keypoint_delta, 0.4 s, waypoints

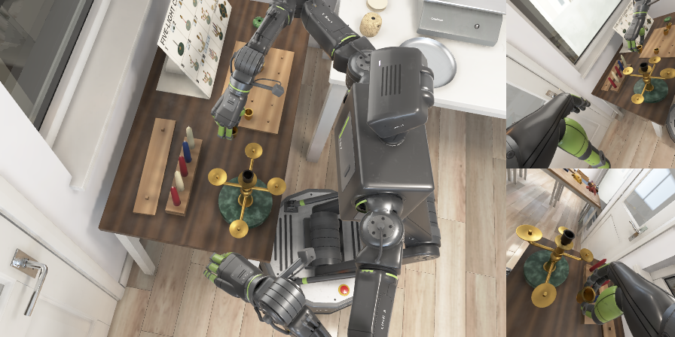R -2 1227 668, -1 100 1, -52 0 -86, 22, tips 15 28 124, 24 66 125, 6 64 125, -10 42 56, -22 42 51. L 22 1049 209, 0 100 0, 76 0 -65, 96, tips 15 12 123, 21 -106 124, 4 -106 125, -13 -107 122, -28 -104 102. Base. Camera 1448, 4 91 41, 100 -5 0

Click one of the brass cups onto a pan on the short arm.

R474476410489499488508499511t501519495i498490497m500491497r500500500l501499501 L500500500 B500500500
